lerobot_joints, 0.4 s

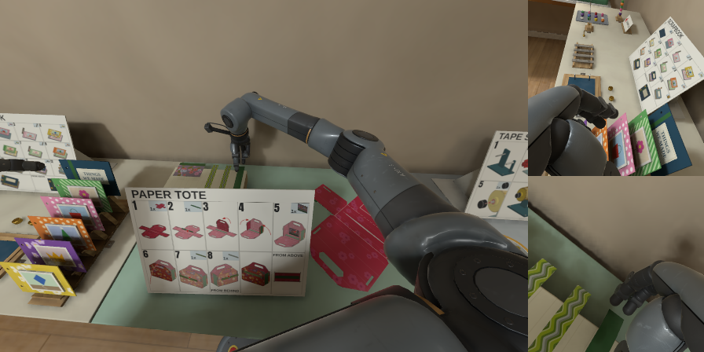R joints 73 35 -58 58 -116 84 -125, 655 -71 93, -36 13 -93, 87 -31 -38, 66, tips 17 5 124, 27 88 125, 6 88 124, -13 40 66. L joints -37 94 66 125 -105 88 -53, 458 352 345, 64 -28 -72, -16 -96 23, 96, tips 17 13 122, 29 -106 123, 6 -107 125, -18 -107 121. Torso joints 627. Base. Head -16 46. Camera 128 -23 563, 67 -19 -72, -28 -96 0
{"right_j1.pos": 72.7, "right_j2.pos": 34.8, "right_j3.pos": -58.3, "right_j4.pos": 58.4, "right_j5.pos": -116.2, "right_j6.pos": 84.1, "right_j7.pos": -125.1, "right_grip.pos": 69, "right_thumb_x.pos": 16.9, "right_thumb_y.pos": 5.3, "right_thumb_z.pos": 123.8, "right_index_x.pos": 27.3, "right_index_y.pos": 87.9, "right_index_z.pos": 124.8, "right_middle_x.pos": 5.6, "right_middle_y.pos": 88.2, "right_middle_z.pos": 124.4, "right_ring_x.pos": -13.1, "right_ring_y.pos": 40.2, "right_ring_z.pos": 66.5, "left_j1.pos": -36.6, "left_j2.pos": 94.4, "left_j3.pos": 66.1, "left_j4.pos": 125.4, "left_j5.pos": -104.5, "left_j6.pos": 87.9, "left_j7.pos": -53.0, "left_grip.pos": 100, "left_thumb_x.pos": 16.9, "left_thumb_y.pos": 12.7, "left_thumb_z.pos": 122.0, "left_index_x.pos": 29.1, "left_index_y.pos": -106.0, "left_index_z.pos": 123.5, "left_middle_x.pos": 5.6, "left_middle_y.pos": -107.0, "left_middle_z.pos": 124.6, "left_ring_x.pos": -18.0, "left_ring_y.pos": -107.0, "left_ring_z.pos": 121.0, "t1.pos": 627.0, "forward.pos": 0.0, "left.pos": 0.0, "turn_left.pos": 0.0, "pan.pos": -16.1, "tilt.pos": 46.0}

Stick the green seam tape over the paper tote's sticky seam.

{"right_j1.pos": 70.8, "right_j2.pos": 34.0, "right_j3.pos": -59.5, "right_j4.pos": 58.2, "right_j5.pos": -117.0, "right_j6.pos": 81.8, "right_j7.pos": -124.2, "right_grip.pos": 69, "right_thumb_x.pos": 17.3, "right_thumb_y.pos": 5.5, "right_thumb_z.pos": 123.7, "right_index_x.pos": 27.2, "right_index_y.pos": 88.1, "right_index_z.pos": 124.8, "right_middle_x.pos": 5.6, "right_middle_y.pos": 88.2, "right_middle_z.pos": 124.4, "right_ring_x.pos": -13.1, "right_ring_y.pos": 40.2, "right_ring_z.pos": 66.6, "left_j1.pos": -36.6, "left_j2.pos": 94.3, "left_j3.pos": 66.2, "left_j4.pos": 125.5, "left_j5.pos": -104.5, "left_j6.pos": 87.9, "left_j7.pos": -53.0, "left_grip.pos": 100, "left_thumb_x.pos": 16.8, "left_thumb_y.pos": 12.6, "left_thumb_z.pos": 122.0, "left_index_x.pos": 29.1, "left_index_y.pos": -105.9, "left_index_z.pos": 123.5, "left_middle_x.pos": 5.6, "left_middle_y.pos": -106.9, "left_middle_z.pos": 124.6, "left_ring_x.pos": -18.0, "left_ring_y.pos": -107.0, "left_ring_z.pos": 121.0, "t1.pos": 627.1, "forward.pos": -0.1, "left.pos": 0.0, "turn_left.pos": 0.0, "pan.pos": -16.2, "tilt.pos": 46.0}
